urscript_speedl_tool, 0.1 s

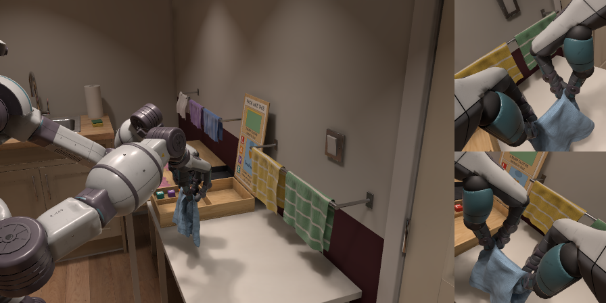R -114 505 1110, -9 98 15, 76 -3 65, 0, tips 22 45 153, 29 64 155, 5 62 154. L -149 503 1198, 5 99 -16, -100 4 -1, 0, tips 20 -44 154, 26 -65 155, 6 -64 154. Base. Camera 1543, 0 31 95, 100 1 0

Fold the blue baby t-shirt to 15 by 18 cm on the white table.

speedl(in_tool([-0.031, 0.030, 0.097, 0.00, 0.00, 0.00]), a=5) # right
rq_move(255) # right
set_thumb([0.000, 0.000, 0.000]) # right
set_index([0.000, 0.000, 0.000]) # right
set_middle([0.000, 0.000, 0.000]) # right
speedl(in_tool([-0.026, -0.036, 0.094, 0.00, 0.00, 0.00]), a=5) # left
rq_move(255) # left
set_thumb([0.000, 0.000, 0.000]) # left
set_index([0.000, 0.000, 0.000]) # left
set_middle([0.000, 0.000, 0.000]) # left
set_base([0.000, 0.000, 0.00])
